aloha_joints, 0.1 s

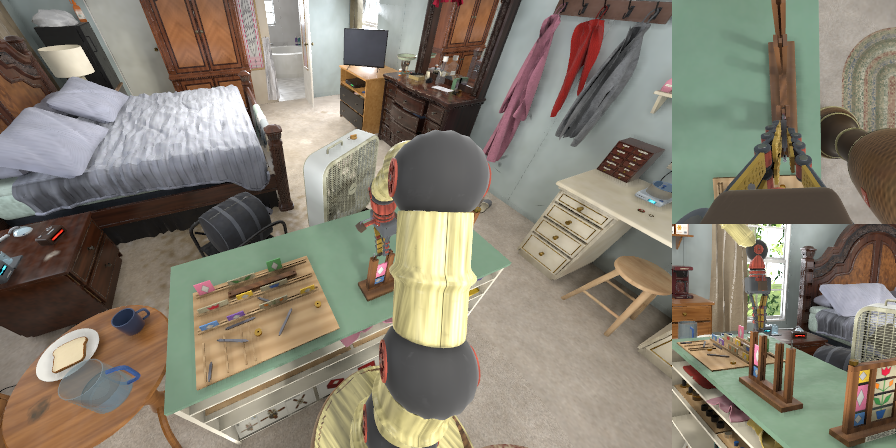R joints 41 7 22 104 -11 43 72, 401 -375 249, -4 -15 -99, -97 26 0, 8. Torso joints 293. Base. Camera 40 136 950, 56 -45 -69, -63 -78 0
[0.722, 0.131, 0.385, 1.817, -0.197, 0.747, 1.252, 0.06, 0.293, 0.000, 0.000, 0.000]

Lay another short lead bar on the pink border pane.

[0.721, 0.135, 0.391, 1.819, -0.200, 0.735, 1.257, 0.00, 0.293, 0.000, 0.000, 0.000]
